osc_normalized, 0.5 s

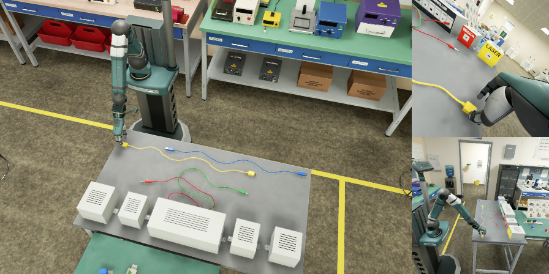R 541 89 898, 5 11 -99, 100 1 5, 19, tips 15 23 125, 15 70 125, 6 44 75. Base. Camera 1489 837 2369, -59 -17 -79, -28 96 0

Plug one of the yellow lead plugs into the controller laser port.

[0.019, 0.045, -0.165, -0.005, 0.068, 0.014, 0.60, 0.000, 0.000, 0.000, 0.000, 0.000, 0.000, 0.000, 0.000, 0.000, 0.000, 0.000, 0.000]
